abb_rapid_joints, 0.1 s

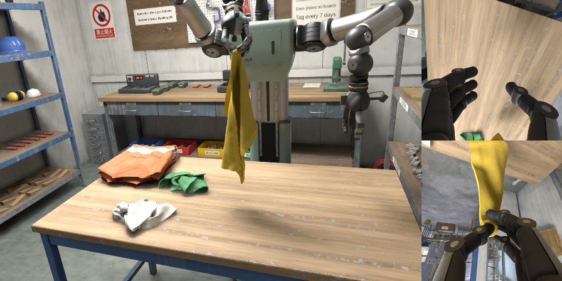R joints 135 16 -105 97 -65 6 62, 624 24 1366, 61 20 -76, -38 92 -7, 1, tips 0 -4 143, 23 0 143, 0 14 148, -23 1 144. L joints 120 61 -129 105 -74 10 -39, 493 394 1063, 0 0 -100, 99 17 0, 45, tips 0 32 145, 23 -31 146, 0 -31 147, -23 -31 147. Torso joints 850. Base. Camera 1663 291 1449, -89 -33 -33, -32 94 -8
T_ROB_R: MoveAbsJ [134.6,15.9,-104.6,96.7,-65.0,5.6,61.5], vmax, fine, tool0;
T_ROB_R: g_MoveTo 1.2;
T_ROB_R: Set_thumb [0.0,-4.5,142.8];
T_ROB_R: Set_index [23.0,0.2,143.4];
T_ROB_R: Set_middle [0.0,14.4,148.4];
T_ROB_R: Set_ring [-23.0,1.1,144.2];
T_ROB_L: MoveAbsJ [119.6,60.7,-128.6,105.0,-74.4,10.4,-39.2], vmax, fine, tool0;
T_ROB_L: g_MoveTo 45.3;
T_ROB_L: Set_thumb [0.0,32.0,144.9];
T_ROB_L: Set_index [23.0,-30.6,146.4];
T_ROB_L: Set_middle [0.0,-31.0,146.6];
T_ROB_L: Set_ring [-23.0,-31.0,146.6];
Set_torso [849.9];
Set_base [0.0,0.0,0.0];

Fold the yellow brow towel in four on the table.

T_ROB_R: MoveAbsJ [134.1,13.5,-104.6,95.0,-63.5,6.1,55.9], vmax, fine, tool0;
T_ROB_R: g_MoveTo 0.0;
T_ROB_R: Set_thumb [0.0,6.2,137.1];
T_ROB_R: Set_index [23.0,-0.3,143.3];
T_ROB_R: Set_middle [0.0,-1.6,142.4];
T_ROB_R: Set_ring [-23.0,-0.5,143.2];
T_ROB_L: MoveAbsJ [119.4,61.4,-128.2,105.4,-74.8,10.1,-36.0], vmax, fine, tool0;
T_ROB_L: g_MoveTo 44.3;
T_ROB_L: Set_thumb [0.0,31.2,144.9];
T_ROB_L: Set_index [23.0,-31.0,146.3];
T_ROB_L: Set_ring [-23.0,-31.4,146.7];
Set_base [0.0,0.1,0.0];
